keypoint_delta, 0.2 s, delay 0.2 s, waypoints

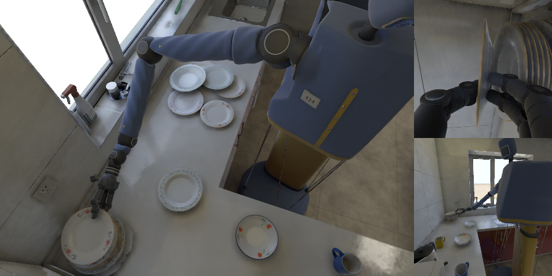R -498 1087 276, -23 14 -96, 3 99 14, 0, tips 0 -7 175, 15 16 176, -15 15 177. Base. Camera 1253, -2 86 51, 100 2 0

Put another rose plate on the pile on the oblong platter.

R499494491499550509501548517t500526483i500486495m500487496 B500500500
